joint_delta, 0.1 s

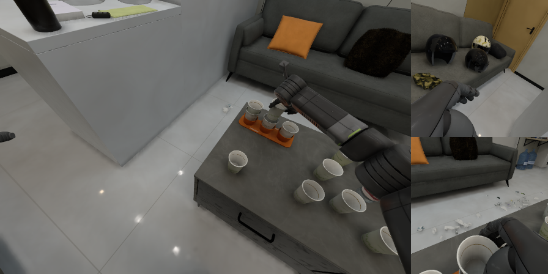R joints 104 42 -74 61 32 -76 121, 808 -452 620, 51 3 -86, 5 -100 0, 59, tips 15 10 125, 21 85 125, 4 84 126, -12 79 121, -28 81 109. L joints 7 145 35 144 -101 99 28, 500 321 824, 80 22 -56, 27 -96 0, 96, tips 15 12 123, 21 -106 124, 4 -106 125, -13 -107 122, -28 -104 102. Torso joints 20. Base. Camera 328 -15 1030, 61 -15 -78, -14 -99 8

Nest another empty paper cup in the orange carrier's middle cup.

R491496474490500526527496t500503500i500498500m500499500l500499500 L502499501500501501499500 B500500500
